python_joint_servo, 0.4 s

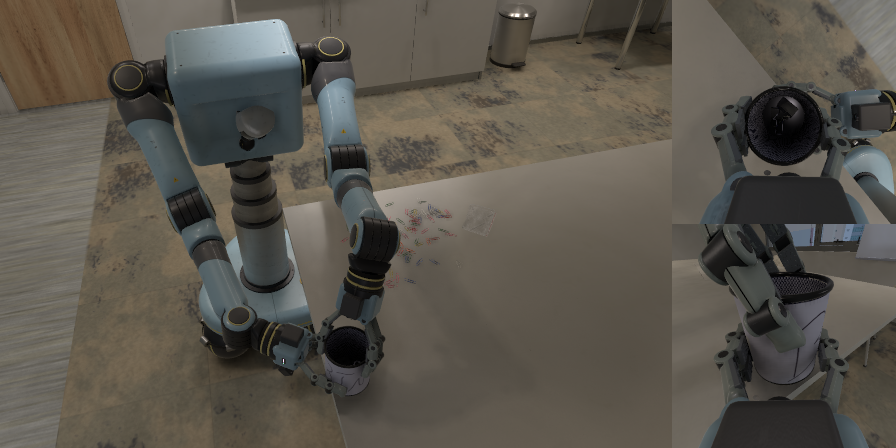R joints 61 -14 34 77 -43 -90, 779 100 797, 57 82 -10, 82 -57 1, 78. L joints 79 -8 40 14 -85 -33, 783 86 838, 37 -33 -87, -67 -75 0, 80. Torso joints 253. Camera 1261 -36 1614, -72 17 -67, 25 97 -2
right.servo_j([1.062, -0.250, 0.598, 1.336, -0.755, -1.564])
right.gripper.move(0.078)
left.servo_j([1.377, -0.133, 0.693, 0.241, -1.481, -0.582])
left.gripper.move(0.080)
torso.move(0.253)

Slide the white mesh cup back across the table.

right.servo_j([1.058, -0.251, 0.605, 1.330, -0.756, -1.557])
right.gripper.move(0.103)
left.servo_j([1.376, -0.133, 0.693, 0.240, -1.481, -0.582])
left.gripper.move(0.068)
